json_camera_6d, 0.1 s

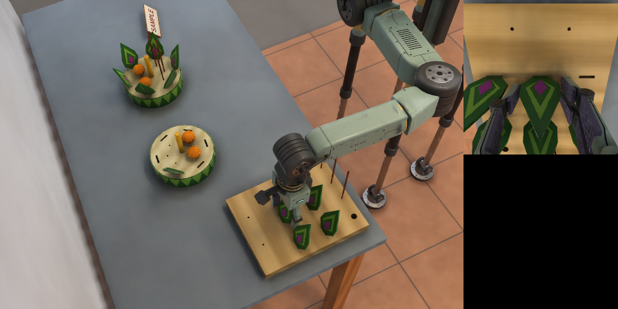R 135 136 1230, 4 55 83, -43 -75 51, 61. Base. Camera 1913, -7 -53 -84
{"arm": {"position": [0.135, 0.136, 1.230], "rotation": [-0.904, 0.375, -0.204, -0.425, -0.747, 0.511], "gripper": 0.061}, "base": [0.000, 0.000, 0.000]}

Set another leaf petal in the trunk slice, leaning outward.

{"arm": {"position": [0.135, 0.136, 1.230], "rotation": [-0.904, 0.374, -0.207, -0.426, -0.751, 0.505], "gripper": 0.055}, "base": [0.000, 0.000, 0.000]}
